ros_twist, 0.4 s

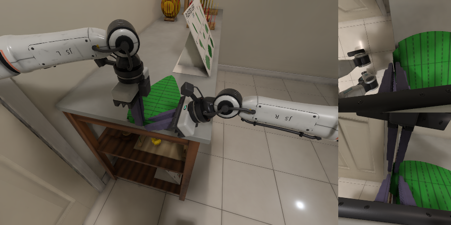R 459 130 17, 8 82 -57, 100 -10 1, 22. L 454 165 34, 0 0 -100, 100 -9 0, 7. Base. Head 10 46. Camera 149 14 407, 69 12 -72, 17 -99 0

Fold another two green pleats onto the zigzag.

right_twist: {linear: {x: -0.001, y: 0.000, z: 0.003}, angular: {x: -0.01, y: -0.01, z: 0.01}}
right_gripper: {position: 0.006}
left_twist: {linear: {x: 0.008, y: 0.000, z: 0.006}, angular: {x: 0.00, y: 0.00, z: -0.02}}
left_gripper: {position: 0.019}
cmd_vel: {linear: {x: 0.000, y: 0.000}, angular: {z: 0.000}}
head: {pan: 0.00, tilt: 0.00}
